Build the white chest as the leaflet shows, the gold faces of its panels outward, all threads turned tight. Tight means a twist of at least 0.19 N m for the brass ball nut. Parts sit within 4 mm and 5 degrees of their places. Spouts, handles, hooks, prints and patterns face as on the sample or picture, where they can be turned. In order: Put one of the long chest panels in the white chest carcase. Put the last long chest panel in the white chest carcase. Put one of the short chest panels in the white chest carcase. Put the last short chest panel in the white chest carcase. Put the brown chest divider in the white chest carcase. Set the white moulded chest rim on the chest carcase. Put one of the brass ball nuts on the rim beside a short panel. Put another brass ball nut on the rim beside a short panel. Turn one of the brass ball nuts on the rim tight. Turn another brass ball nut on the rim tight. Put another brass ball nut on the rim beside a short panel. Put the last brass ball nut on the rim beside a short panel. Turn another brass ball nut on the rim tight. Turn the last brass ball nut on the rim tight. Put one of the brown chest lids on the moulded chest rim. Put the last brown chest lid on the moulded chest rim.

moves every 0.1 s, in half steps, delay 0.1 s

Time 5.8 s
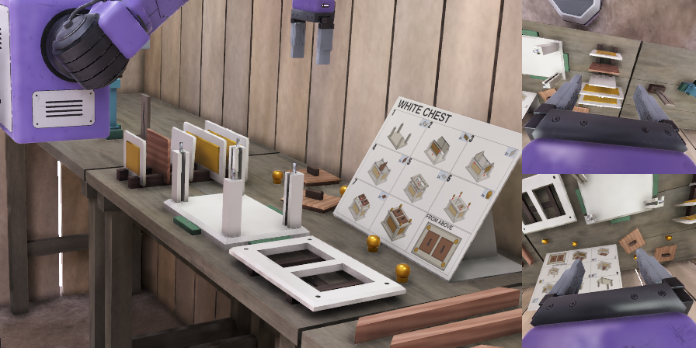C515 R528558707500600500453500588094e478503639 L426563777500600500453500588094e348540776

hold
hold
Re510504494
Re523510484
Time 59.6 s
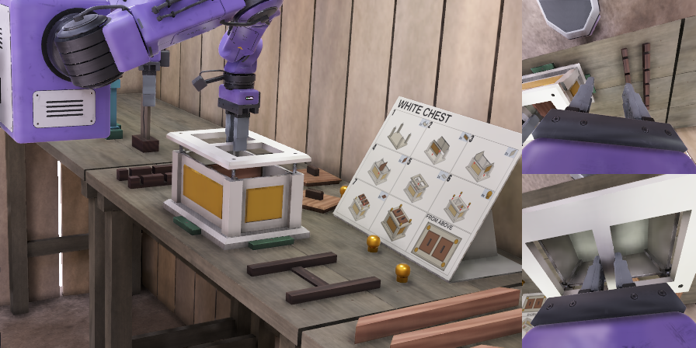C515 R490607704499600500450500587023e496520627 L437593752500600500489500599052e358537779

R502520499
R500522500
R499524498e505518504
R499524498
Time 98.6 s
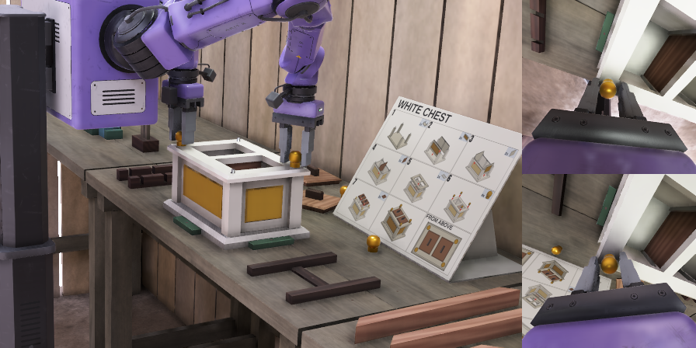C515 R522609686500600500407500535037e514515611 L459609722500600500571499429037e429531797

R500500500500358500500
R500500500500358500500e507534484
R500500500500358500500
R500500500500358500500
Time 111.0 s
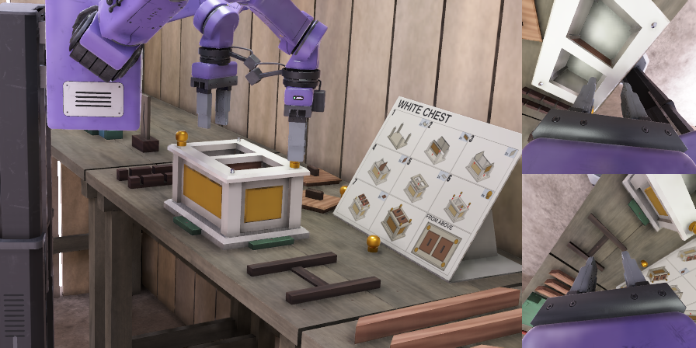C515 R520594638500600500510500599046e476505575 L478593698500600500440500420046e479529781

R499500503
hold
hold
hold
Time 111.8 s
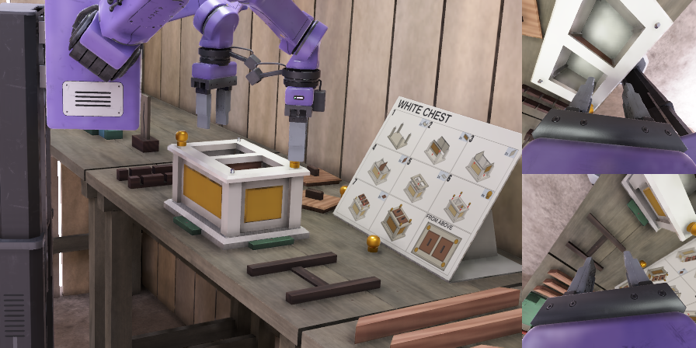C515 R521595639500600500509500600052e477505576 L478594699500600500445500416052e478528782

R573564547500472500500 L567516552500390500500e469492538
R585572554500466500500 L578518558500376500500e467492539
R588576559500464500500 L580520561500368500500e469488533
R589578558502464499500 L580520561500366500500e472488527
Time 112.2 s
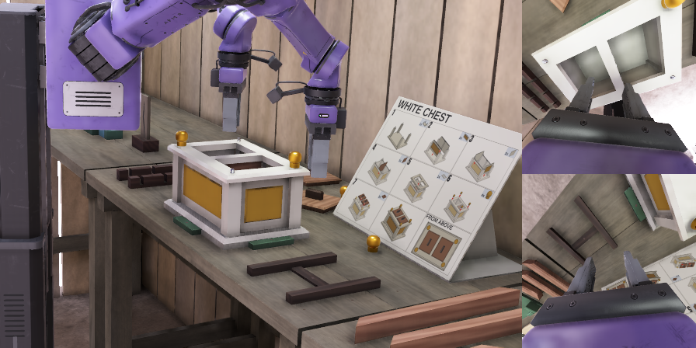C515 R532604647500600500493500600052e487509585 L489597707500600500502500400052e474527787

R589578558502464499500 L580520561500366500500e476488522
R589580558502464499500 L580520561502366499500e480488517
R589580558501464497500 L582520560502366499500e486490511
R589580558501464497500 L583520562502366499500e490490506
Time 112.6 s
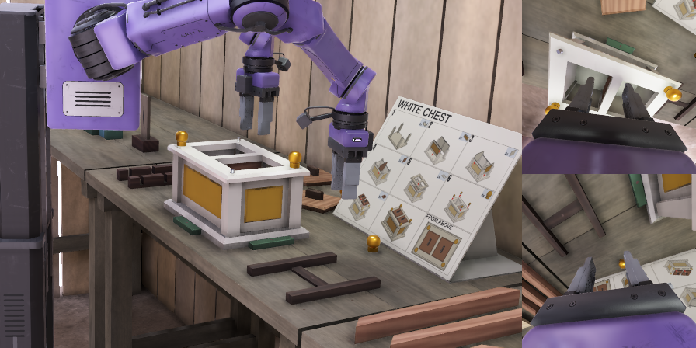C515 R546617656499600500474500596052e499520597 L502600717500600500570500428052e470525791

R588578556501464497500 L580520561500366500500e493492504
R575574550502470499500 L580520561500366500500e497488499
R559568539502476499500 L580520561500366500500e501488494
R536550525 L580520561502366499500e505488490
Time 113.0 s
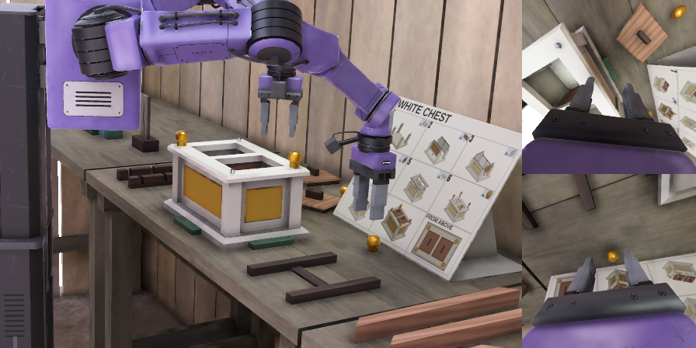C515 R560629664499600500456500590052e506535611 L515603727499600500600501495052e468524792

R519530512501492497500 L580520561502366499500e509490485
L580518561502366499500e513492483
R503504501 L579518560500366500500e515492479
L580520561499366498500e520496476
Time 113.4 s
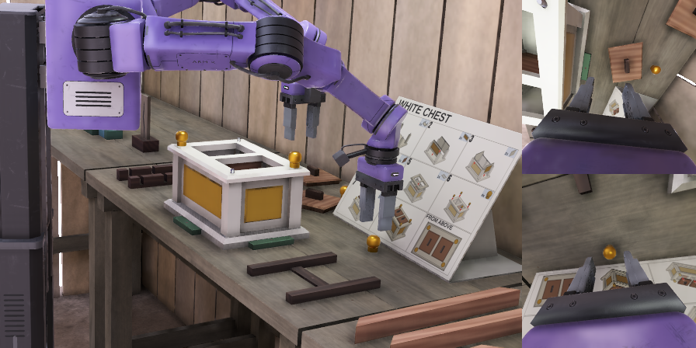C515 R563635667500600500452500588052e507542617 L528607737499600500576500565052e470522790

L580520561502366499500e523498472
L582520560502366499500e527502467
L582522560502366499500e531506462
L582530560501366497500e534516460
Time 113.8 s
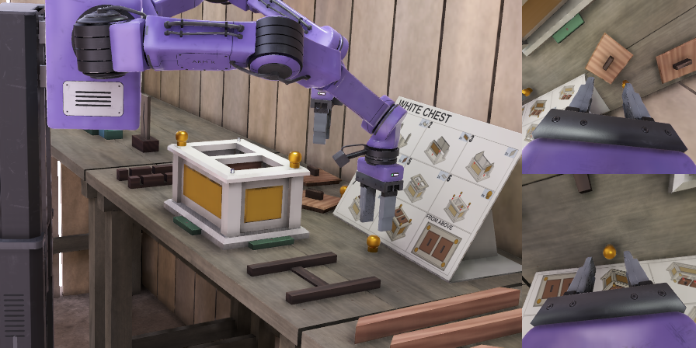C515 R563635667500600500452500588052e507542617 L541610747499600500512500599052e473522785

L579542560501368497500e539528457
L570570553499380498500
L560596545500400500500
L540610531500430500500
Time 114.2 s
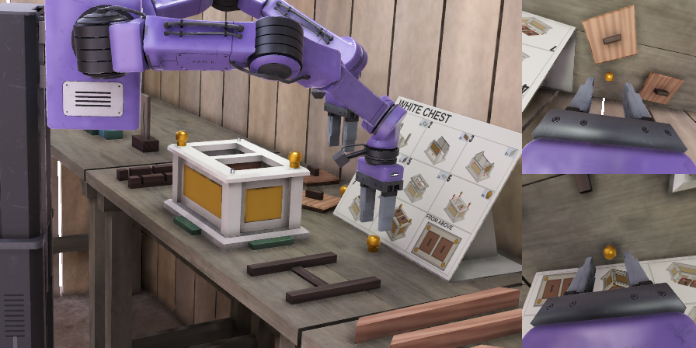C515 R563635667500600500452500588052e507542617 L553618756500600500443500582052e479526778

L526606519502458499500
L511578507501480497500
L504546502
L500520500
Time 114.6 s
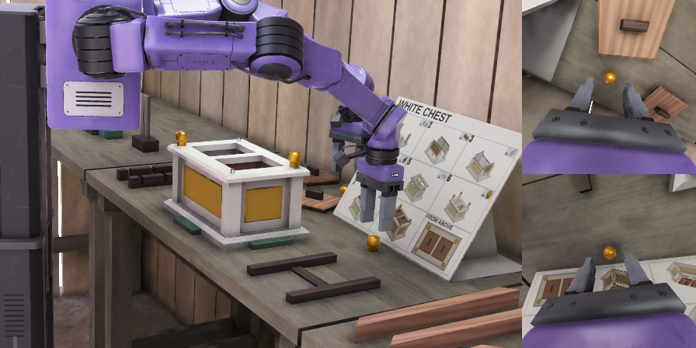C515 R563635667500600500452500588052e507542617 L558633759500600500425500566052e485537772

hold
hold
hold
hold
hold
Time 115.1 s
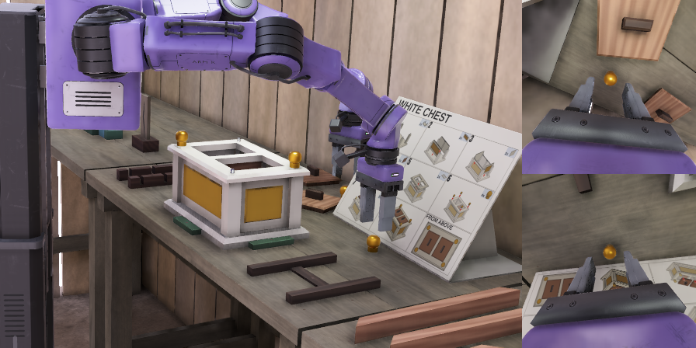C515 R563635667500600500452500588052e507542617 L558635759500600500425500566052e485538772

R500518500 L497518499
R498538501 L496538500
R498556501e502520508 L496556500e504542495
R499558503e499542514 L497560502
R501548502e499536514 L498548501
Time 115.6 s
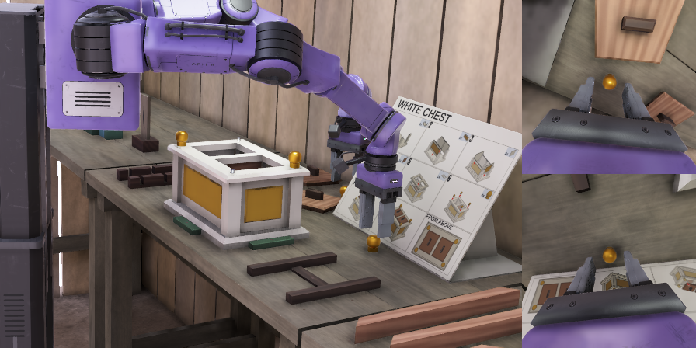C515 R563639667500600500452500588052e507545618 L557639759500600500425500566052e486541771

R501532502e498528508 L498532501500500500500
R500518500 L500516500
L497508499
L500502500
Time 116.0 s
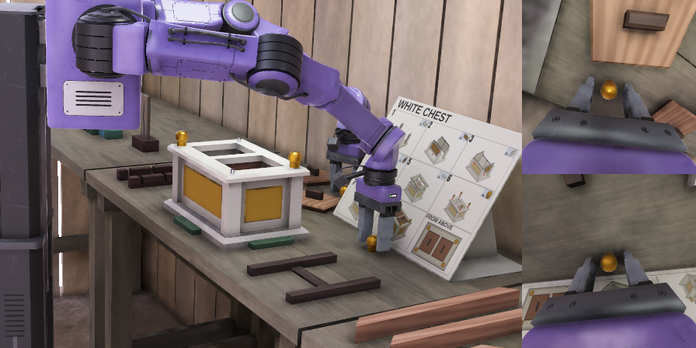C515 R563646667500600500452500588052e507550620 L557646760500600500425500566052e486546770

R500500500500500500468 L500502500500500500468
hold
hold
hold
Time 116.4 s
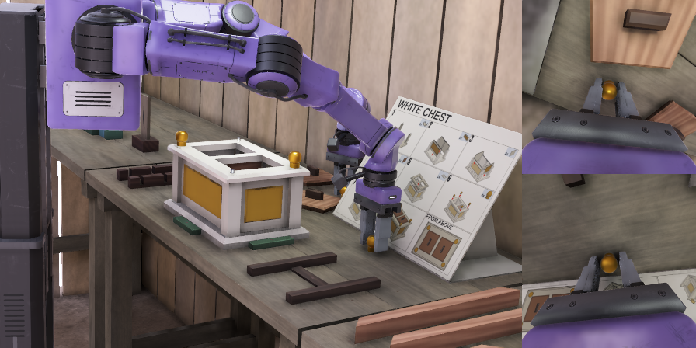C515 R563646667500600500452500588027e507550620 L557646760500600500425500566027e486547770

hold
hold
R494476499500490500490 L494472499500498500490
R485456495500476500500 L488444496500494500500
R468442487500442500500 L461414491500480500500
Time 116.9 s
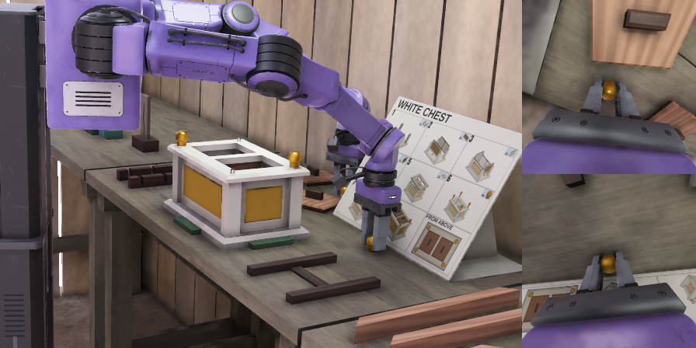C515 R563646667500600500451500587027e507549620 L557646759500600500424500566027e486546770

R445444480500408500500e494452429 L429404480501462502500e463384544
R432446474500382500500e489458417 L399406473501446502500e450372545
R427450472501372502500e483464414 L380414466499438503500
R428450471501368502500e480472418 L374420463498432501500
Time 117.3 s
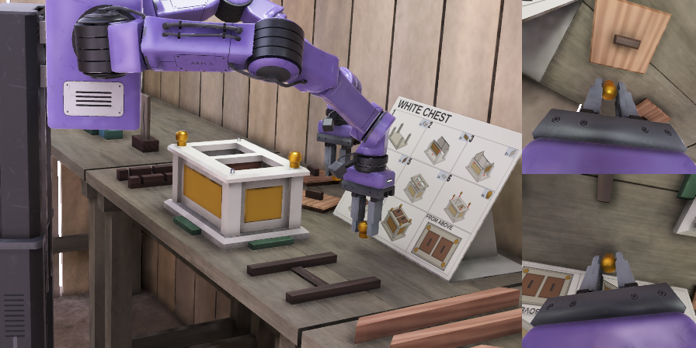C515 R556637664501600500420500560027e507541610 L548632757501600501415500552027e482529776

R427452472498366501500e476480419 L372422464498430501500
R427452472498366501500 L370424465499430503500
R427454472500366500500 L369424463499430503500
R427452472500368500500e470488432 L368424464501430502500
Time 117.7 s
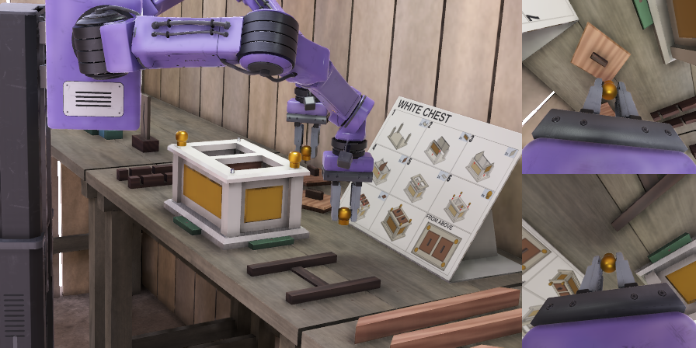C515 R545629660500600500401500490027e503537597 L529619751501600500402501517027e471509779

R427452477500368500500e469492434 L370424465501430502500e412394467
R427452481498368501500e471494445 L370424465501430502500
R427452488498366501500e472496451 L373430465499432503500e400404440
R428452497498366501500e475496459 L390462469499440503500e423418416
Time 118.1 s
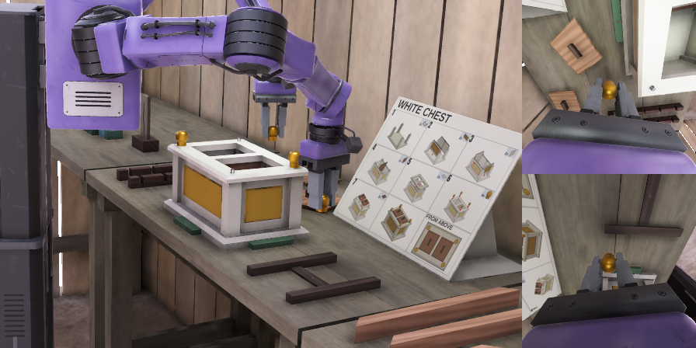C515 R533622656500600500433501425027e498535586 L508607745501600500402501479027e457491774

R427454503500366500500e479498466 L411496477501450502500e456440405
R428454509500368500500e483498475 L444516485501466502500e485468422
R429454515501368502500e488498484 L472516493e499484449
R432454523499368503500e494498490 L492510498
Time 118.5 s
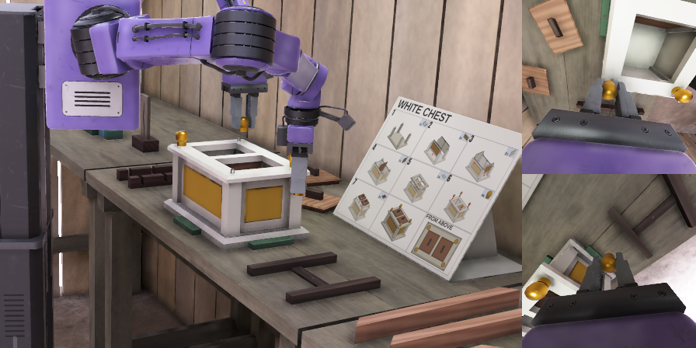C515 R521614655501600500502500400027e494535580 L492603740500600500412500452027e448480761

R429454530498366501500e500496500
R427454531498366501500e503496505
R427454531500366500500e504494507
R429452530500368500500e507496512
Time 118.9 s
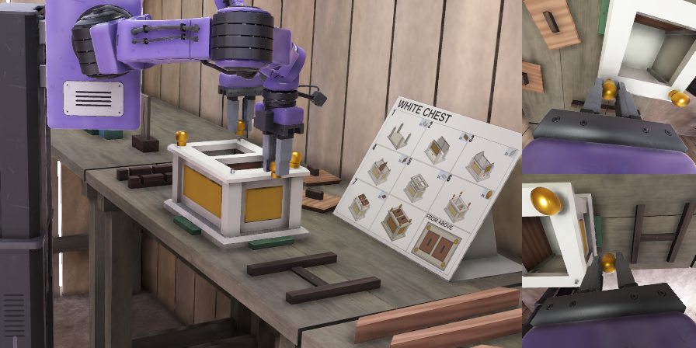C515 R510606660500600500569500428027e494534579 L491605740500600500414500449027e449479757

R429454530500368500500e509496515
R427460531498368501500e515504521
R432474530498372501500
R443508526499394503500
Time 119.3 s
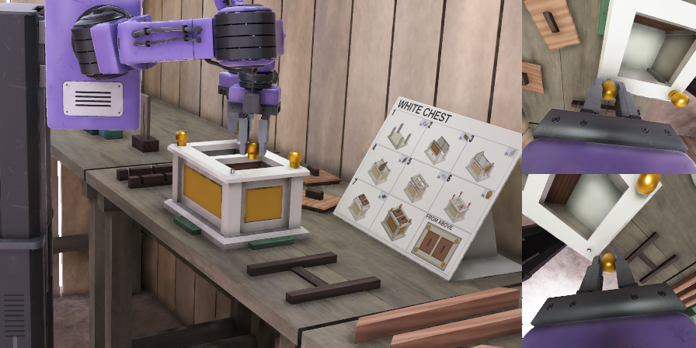C515 R498599664501600500600499493027e495534581 L491605740500600500414500449027e448480757

R459542518501422502500
R476550510501456502500 L500500500
R488536503
R496516500
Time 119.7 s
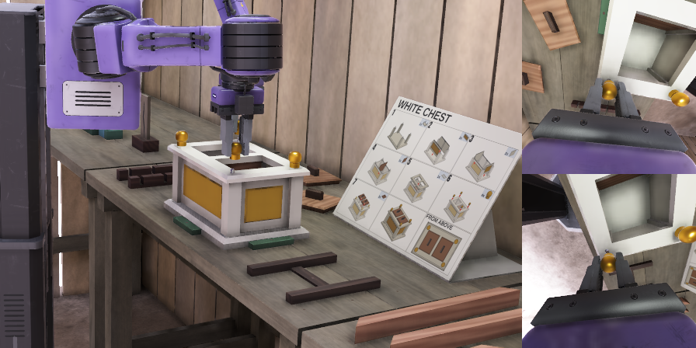C515 R490602668500600500591500542027e498538585 L491604740500600500414500449027e448479757

hold
R500502500
hold
hold
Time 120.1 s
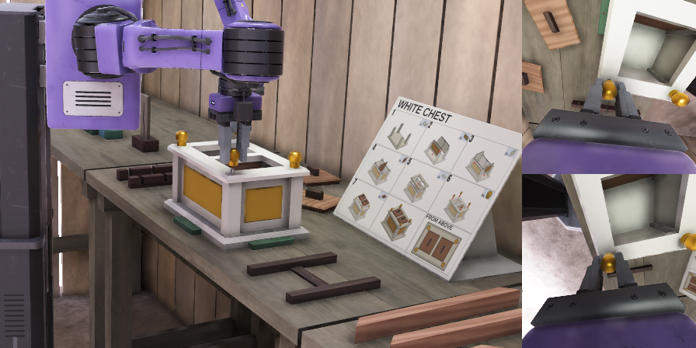C515 R490604668500600500589500545027e498540585 L491605740500600500414500449027e449480757

hold
R499506498 L500504500
R499510498 L498510501e509502488
R499514498 L498514501e513502483
R502514499 L500514500e512502481
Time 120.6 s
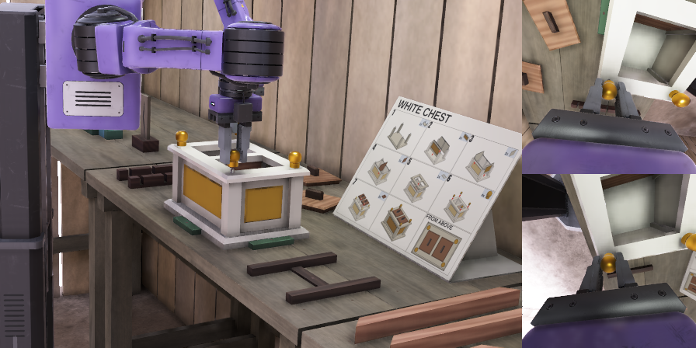C515 R490605668500600500589500545027e498540585 L491605740500600500414500449027e449480757

R502514499 L502512499e512502485
R500512500500504500500 L500510500500506500500e510504494
R500508500499534498500 L500508500500534500500
R500504500500568500500e500490504 L498504501500568500500
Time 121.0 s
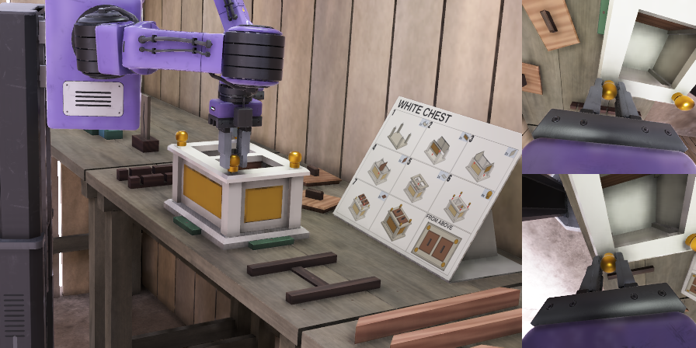C515 R490608668500600500590500544027e498542585 L491607740500600500414500450027e451480755

R500504500500608500500 L498502501500606500500e501518563
R500504500500634500500 L498502501500632500500
R500504500500650500500e500468507 L498502501500648500500e500536596
R500504500500656500500 L498502501500654500500
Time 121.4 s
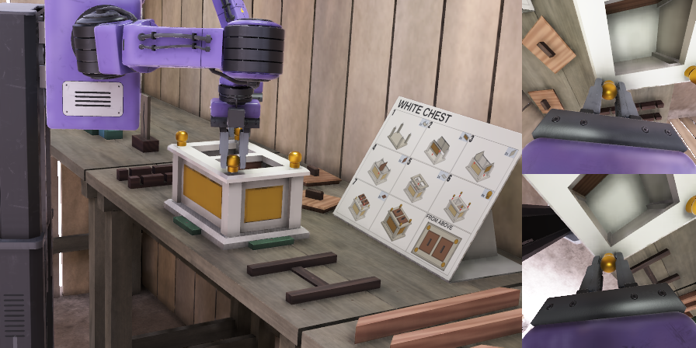C515 R490608668500600500600500498027e498538585 L491608740500600500400500495027e451482762

R500504500500658500500e499466510 L498502501498656501500e498550600
R501504502499658498500 L498502501498656501500e498556595
R501504502500658500500 L501502502500656500500e497560591
R501504502500658500500 L501502502500656500500
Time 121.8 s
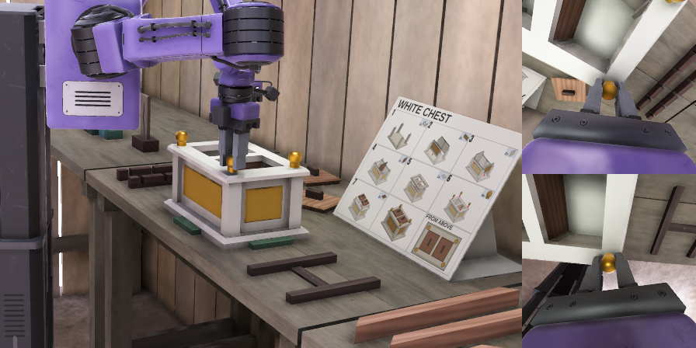C515 R490608668500600500564500423027e498532586 L491608740500600500431500572027e451489777

R503504501500658500500e498460515 L501502502501656502500e495564576
R503504501500658500500 L501502502501656502500
R503504501500658500500e495460515 L501502502501656502500
R503504501500658500500 L501502502500656500500
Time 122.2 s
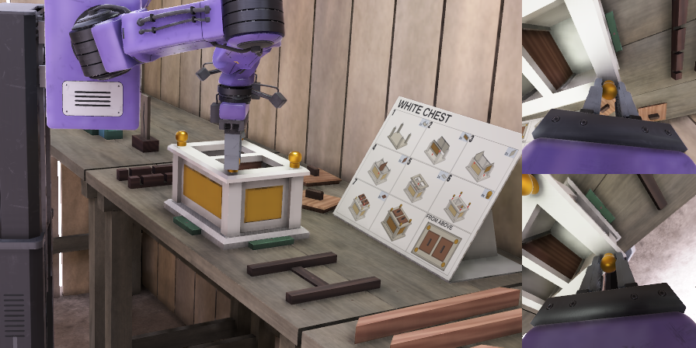C515 R490608668500600500482500402027e497526589 L491608740500600500511500599027e450499790

R503504501500658500500e494456520 L503502501500656500500
R502504499500660500500 L503502501500656500500
R503504498500660500500e490454522 L503502501500656500500
R503504498500660500500 L502502499500656500500
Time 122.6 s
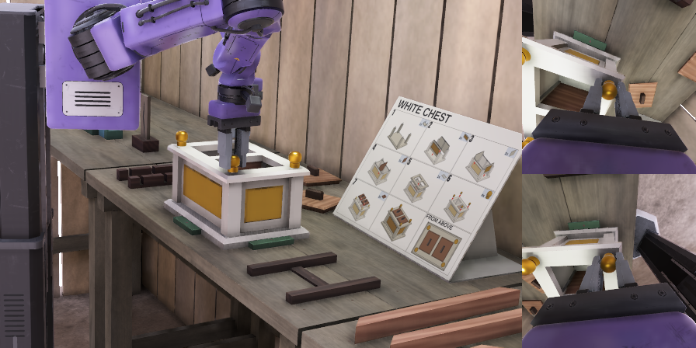C515 R490608668500600500413500450027e496518592 L491608740500600500583500556027e449507797

R503504498500658500500e488454526 L502502499502656499500e497544525
R503504498500658500500 L502502499500656500500
R501504497500658500500e481450530 L502502499500656500500
R501504497500658500500 L502502499500656500500
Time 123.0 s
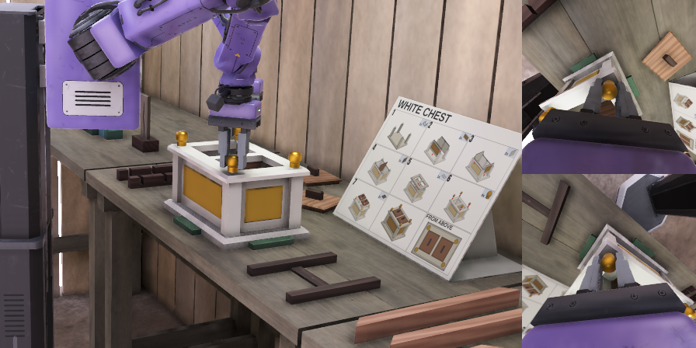C515 R490608668500600500406500535027e494510596 L491608741500600500596500473027e449514801

R501504497500658500500e476446538 L501502497500656500500e497540518
R501504497500658500500 L501502497500656500500
R501504497500658500500e470444547 L501500497500656500500
R501504497500660500500 L501502497500656500500
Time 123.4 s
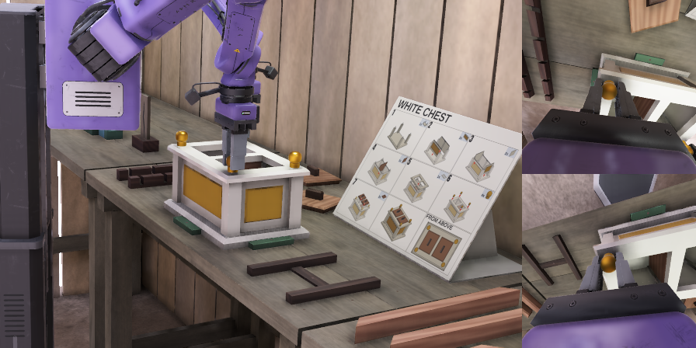C515 R490608668500600500466500594027e490501602 L491608740500600500541500409027e448520804

R499504498500660500500e461444559 L499502498500656500500
R499504498500660500500 L499502498500656500500
R499504498500658500500e450446571 L499500498500656500500e494538513
R497504499500654500500e432438596 L499500498500652500500
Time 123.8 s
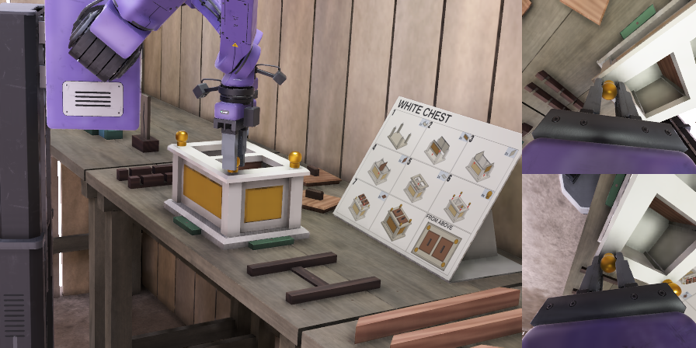C515 R490608668500600500551500586027e484492610 L491608740500600500457500410027e448525806

R497504499500634500500e424444605 L499500498500632500500
R499504498499608498500e426454602 L500500500500604500500
R500504500499570498500 L500500500500566500500
hold
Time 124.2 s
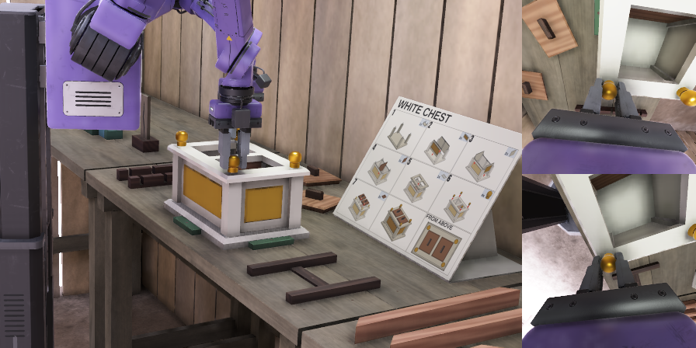C515 R490608668500600500596500528027e473483624 L491608740500600500407500464027e448529807

hold
hold
hold
hold
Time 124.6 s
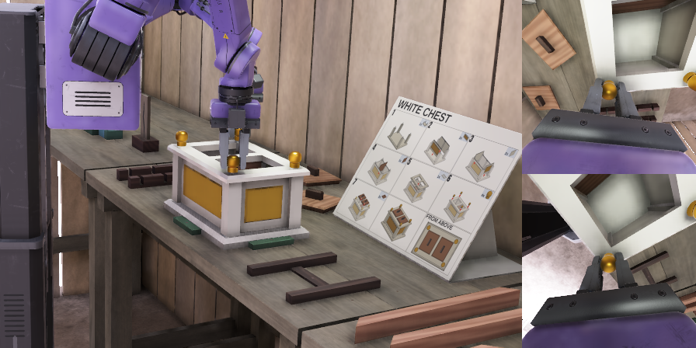C515 R490608668500600500599500512027e470481628 L491608740500600500402500478027e447530808

R500504500499500498511 L500502500500500500510
hold
hold
R500500500500500500500 L500500500
